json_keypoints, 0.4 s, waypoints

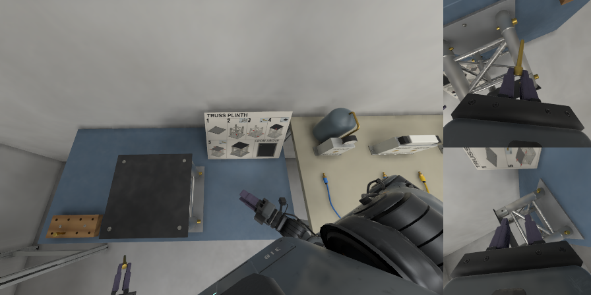R 204 -128 964, 89 38 -27, -33 11 -94, 34. L 206 379 946, 89 -29 -36, 45 72 53, 17. Base. Camera 209 -27 1631, 32 -18 -93, -49 -87 0
{"right": {"points": [97.3, -173.6, 995.9, 212.6, -131.3, 988.8, 194.8, -125.3, 938.6]}, "left": {"points": [99.5, 414.0, 989.0, 214.4, 392.7, 955.9, 197.9, 366.3, 936.2]}, "base": [0.0, 0.0, 0.000]}

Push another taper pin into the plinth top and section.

{"right": {"points": [97.2, -173.5, 995.8, 212.4, -131.2, 988.7, 194.7, -125.3, 938.5]}, "left": {"points": [33.6, 271.7, 988.3, 147.9, 256.9, 951.4, 134.3, 240.7, 929.0]}, "base": [0.1, 0.1, 0.000]}
